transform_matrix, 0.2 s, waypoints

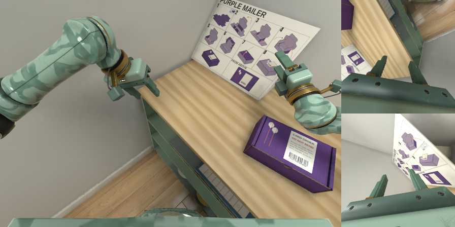R 577 -357 1005, 99 9 7, 10 -49 -86, 60. L 478 76 961, 15 -39 -91, 15 92 -37, 60. Base. Head 0 55. Camera 161 0 1306, 57 0 -82, 0 -100 0
right matrix: 0.050 0.104 0.993 0.577 -0.865 -0.492 0.095 -0.357 0.498 -0.864 0.066 1.005; gripper: 0.060
left matrix: -0.977 0.152 0.152 0.478 0.082 0.916 -0.392 0.076 -0.199 -0.370 -0.907 0.961; gripper: 0.060
base: 0.000 0.000 0.000
head: 0.002 0.961

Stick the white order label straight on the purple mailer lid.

right matrix: 0.112 0.183 0.977 0.581 -0.811 -0.551 0.196 -0.377 0.574 -0.814 0.087 0.996; gripper: 0.061
left matrix: -0.977 0.152 0.152 0.478 0.082 0.916 -0.392 0.076 -0.199 -0.370 -0.907 0.960
base: 0.000 0.000 0.001
